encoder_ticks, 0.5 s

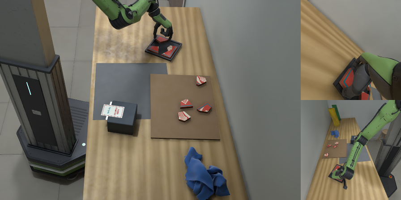R joints 1 37 76 -89 81, 341 -537 27, -25 1 -97, 0 -100 -1, 43, tips 15 7 125, 15 84 125, 6 44 69, -10 41 61. Torso joints 838. Base. Camera -1098 -746 1231, 63 11 -77, 23 -97 6
2062,2473,2914,1039,2965,43,15,7,125,15,84,125,6,44,69,-10,41,61,838,0,0,2048

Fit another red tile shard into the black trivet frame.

2060,2481,2934,1015,2962,44,15,7,125,15,87,125,6,44,73,-10,40,65,838,0,0,2048
